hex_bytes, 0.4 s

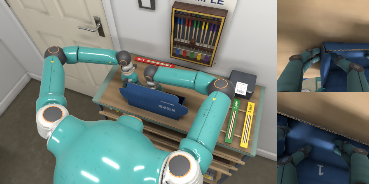R -7 978 588, 1 100 1, 100 -1 0, 59, tips 0 -39 145, 12 38 147, -12 37 147. L -112 970 652, 10 99 -12, 92 -14 -38, 28, tips 0 29 146, 12 -16 147, -12 -16 147. Base. Camera 1855, -8 83 55, 100 9 0

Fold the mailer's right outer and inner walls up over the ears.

8008008008008008008AC8008008008008008008008128038027F17EA800800800D8480080E804800858801800847801800800800
